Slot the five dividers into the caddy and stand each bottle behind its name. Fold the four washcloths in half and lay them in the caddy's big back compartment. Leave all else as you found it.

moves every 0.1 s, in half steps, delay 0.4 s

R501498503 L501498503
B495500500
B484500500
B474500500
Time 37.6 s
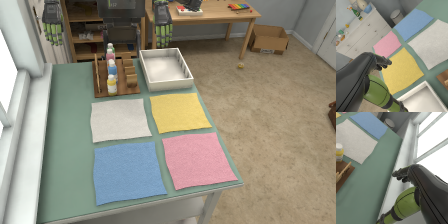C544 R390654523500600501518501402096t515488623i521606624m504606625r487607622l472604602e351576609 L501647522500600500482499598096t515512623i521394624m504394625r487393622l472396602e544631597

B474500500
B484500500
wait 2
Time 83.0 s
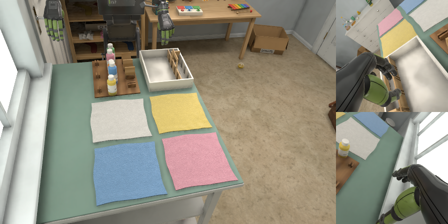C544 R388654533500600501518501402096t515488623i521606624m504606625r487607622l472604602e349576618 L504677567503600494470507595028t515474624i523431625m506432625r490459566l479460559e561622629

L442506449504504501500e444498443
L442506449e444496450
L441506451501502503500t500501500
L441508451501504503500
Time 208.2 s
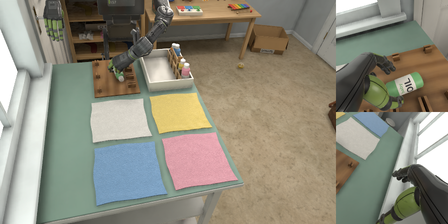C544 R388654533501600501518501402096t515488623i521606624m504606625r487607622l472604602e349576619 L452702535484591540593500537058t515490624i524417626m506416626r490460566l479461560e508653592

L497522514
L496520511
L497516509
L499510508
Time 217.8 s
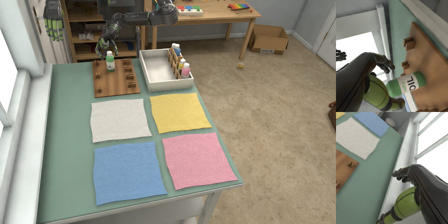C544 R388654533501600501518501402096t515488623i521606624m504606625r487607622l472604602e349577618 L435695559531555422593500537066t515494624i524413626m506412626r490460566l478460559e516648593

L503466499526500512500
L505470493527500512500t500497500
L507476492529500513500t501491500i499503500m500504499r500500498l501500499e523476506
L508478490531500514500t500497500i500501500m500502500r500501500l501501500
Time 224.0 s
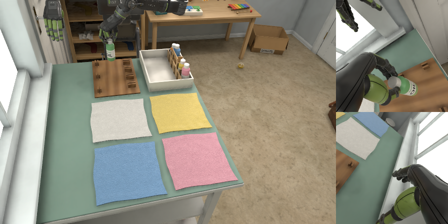C544 R388654533501600501518501402096t515488623i521606624m504606625r487607622l472604602e349576619 L441669551500600500593500537019t515470624i524436625m507435625r490457556l478458551e526637596

L551484506500472500500
L554488505500468500500
L554490505500466500500
L554490505500466500500
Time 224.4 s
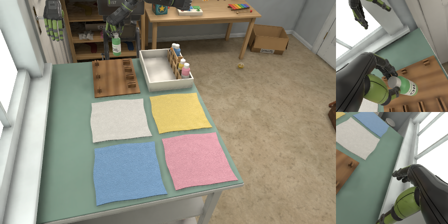C544 R388654533501600501518501402096t515488623i521606624m504606625r487607622l472604602e349577619 L449662552500600501590500544019t515470624i524436625m507435625r490457556l478458551e532632599

L554490505500466500500
L556490504500466500500e532486529
L556492504501468498500e531482531
L554490505501468498500e529486530
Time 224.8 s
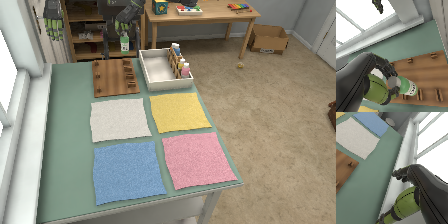C544 R388654533501600501518501402096t515488623i521606624m504606625r487607622l472604602e349577619 L462660553499600501574500567019t515470624i524436625m507435625r490457556l478458551e543630607

L553490507500466500500
L554490505500466500500
L554490505500468500500
L552490504500468500500
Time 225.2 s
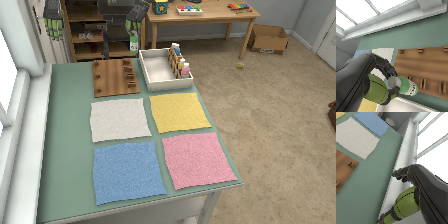C544 R388654533501600501518501402096t515488623i521606624m504606625r487607622l472604602e349576618 L472658553500600501558500581019t515470624i524436625m507435625r490457556l478458551e548627612

L552490504501466498500
L552490504501466498500
L552490504498466499500
L554490505500468500500
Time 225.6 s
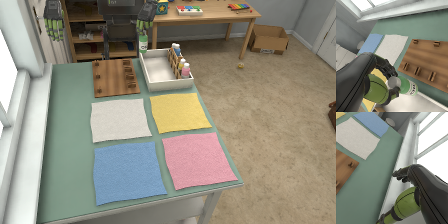C544 R388654533500600501518501402096t515488623i521606624m504606625r487607622l472604602e349576618 L485657554499600501533500594019t515470624i524436625m507435625r490457556l478458551e555626619

L553490507500472500500
L553492507500474500500
L554494509501482498500e518498528
L553496511501490498500e520498533
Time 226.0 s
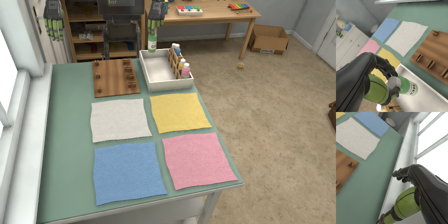C544 R388654533501600501518501402096t515488623i521606624m504606625r487607622l472604602e349576618 L497655554499600500508500600019t515470624i524436625m507435625r490457556l478458551e558625624

L553496513500494500500
L552498515
L554498516
L555498514
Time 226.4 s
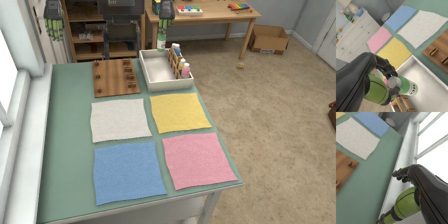C544 R388654533500600501518501402096t515488623i521606624m504606625r487607622l472604602e349576618 L507654555500600501494499600019t515470624i524436625m507435625r490457556l478458551e561625628

L553498513
L553498513
L546498513
L541500511
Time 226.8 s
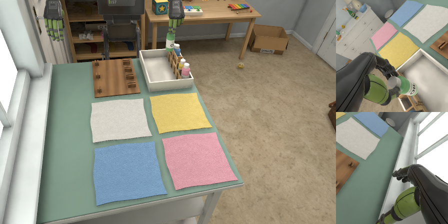C544 R388654533500600501518501402096t515488623i521606624m504606625r487607622l472604602e349576618 L519654558500600501493499600019t515470624i524436625m507435625r490457556l478458551e566627636

L529504508
L517504506
L505502504
L499500502
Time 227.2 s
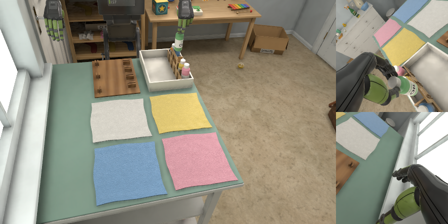C544 R388654533500600501518501402096t515488623i521606624m504606625r487607622l472604602e349576618 L529655560500600501493499600019t515470624i524436625m507435625r490457556l478458551e569629644

hold
hold
hold
hold
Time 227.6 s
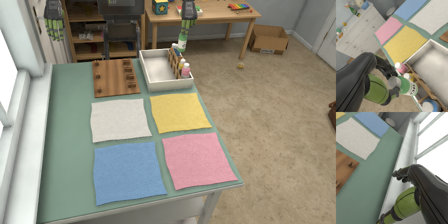C544 R388654533500600501518501402096t515488623i521606624m504606625r487607622l472604602e349576618 L533656561500600501493499600019t515470624i524436625m507435625r490457556l478458551e570630647

hold
L497498501
hold
hold
L497496501
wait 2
L499500502t501483495i499510497m499510496
L497504501
L497508501
L497510501
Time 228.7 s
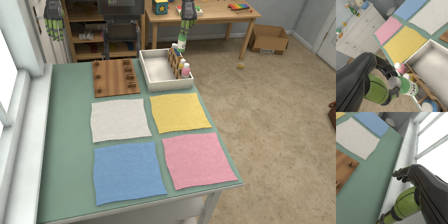C544 R388654533500600501518501402096t515488623i521606624m504606625r487607622l472604602e349576618 L533656561500600501493499600019t515470624i524436625m507435625r490457556l478458551e570630646

L497516501
L497522501
L499528502
L499534502
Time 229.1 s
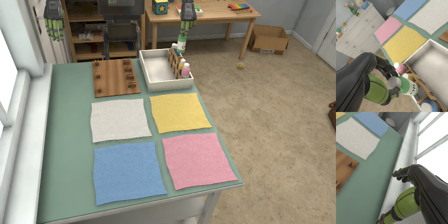C544 R388654533500600501518501402096t515488623i521606624m504606625r487607622l472604602e349576618 L532658560500600501493499600019t515470624i524436625m506436624r490457556l478458551e570631646

L499538502e502504507
L497538501
L499536502
L499536504
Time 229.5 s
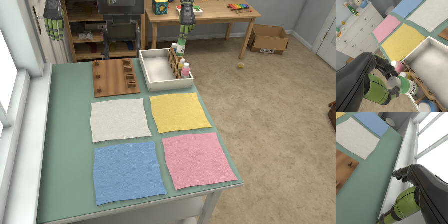C544 R388654533500600501518501402096t515488623i521606624m504606625r487607622l472604602e349576618 L532665560500600501493499600019t515470624i524436625m506436624r490457556l478458551e571633647

L499536502
L497536501
L499538502
L499536502
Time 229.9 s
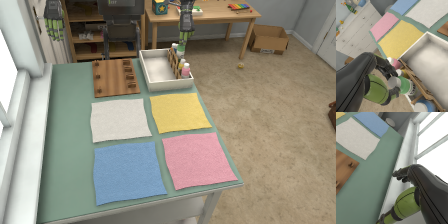C544 R388654533500600501518501402096t515488623i521606624m504606625r487607622l472604602e349577618 L532672560500600501493499600019t515470624i524436625m506436624r490457556l478458551e571634648

L499530502
L497522501
L499514502
L499508504
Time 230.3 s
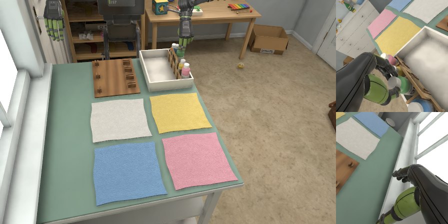C544 R388654533500600501518501402096t515488623i521606624m504606625r487607622l472604602e349577618 L532681560500600501493499600019t515470624i524436625m506436624r490457556l478458551e571637649

L499506504
L497506501
L498506499
L499506502
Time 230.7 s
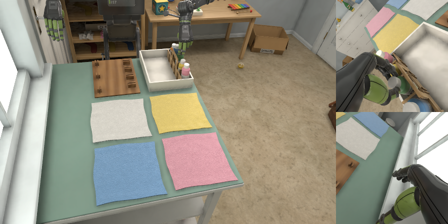C544 R388654533500600501518501402096t515488623i521606624m504606625r487607622l472604602e349577618 L532686560499600501493499600019t515470624i524436625m506436624r490457556l478458551e572639649

L499504502
L499502502
L499500502
hold
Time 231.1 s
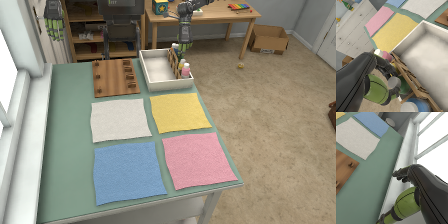C544 R388654533500600501518501402096t515488623i521606624m504606625r487607622l472604602e349577618 L532688560499600501493499600019t515470624i524436625m506436624r490457556l478458551e572639649

hold
Lt501486496i499506498m500507497
Lt500495499i500502499m500502499
Lt500501500i500499500m500499500
Lt500503500i500497500m500497500
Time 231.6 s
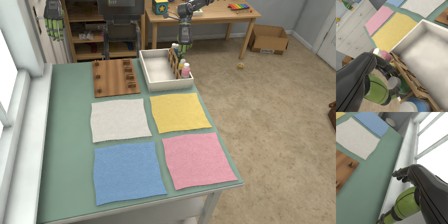C544 R388654533500600501518501402096t515488623i521606624m504606625r487607622l472604602e349577618 L532689560499600501493499600019t515470624i524436625m506436624r490457556l478458551e572640650

Lt500505500i500495500m500495500
Lt500506500i500494500m500494500r500502504l500501504
Lr500501504l500501503
Lr500502507l501502506
Lr500500504l500500503
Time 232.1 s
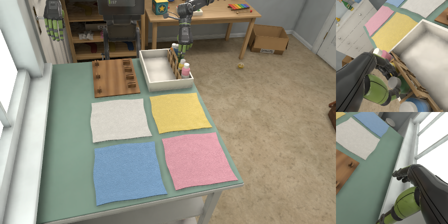C544 R388654533500600501518501402096t515488623i521606624m504606625r487607622l472604602e349577618 L532689560499600501493499600024t515473624i524434625m506433625r490457556l478458551e572640650

L499492502r500500503l500500503
L499486502r500500502l500500502
L499478502r500500502
L499470502t500502500i499498500m500499500
